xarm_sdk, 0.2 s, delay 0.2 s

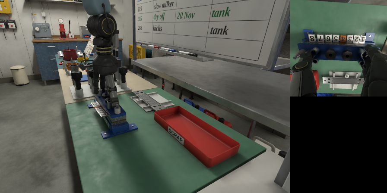R 650 -3 103, 0 0 -100, 15 99 0, 152, tips 0 -91 176, 30 89 178, 0 89 178, -30 89 178. Base. Camera 386 -614 380, 56 73 -40, 80 -60 1
arm.set_servo_cartesian([650.5, -2.8, 102.8, 179.9, 0.2, 171.3])
arm.set_gripper_position(850)
arm.move_thumb(0.0, -91.3, 176.1)
arm.move_index(30.3, 88.6, 178.4)
arm.move_middle(0.0, 89.2, 178.3)
arm.move_ring(-30.3, 88.7, 178.0)
base.move(0.0, 0.0, 0.0)

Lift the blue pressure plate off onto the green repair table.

arm.set_servo_cartesian([650.6, -2.4, 102.0, 179.9, 0.2, 171.3])
arm.set_gripper_position(802)
arm.move_thumb(0.0, -81.1, 177.9)
arm.move_index(30.3, 82.1, 178.4)
arm.move_middle(0.0, 82.5, 178.3)
arm.move_ring(-30.3, 81.1, 178.1)
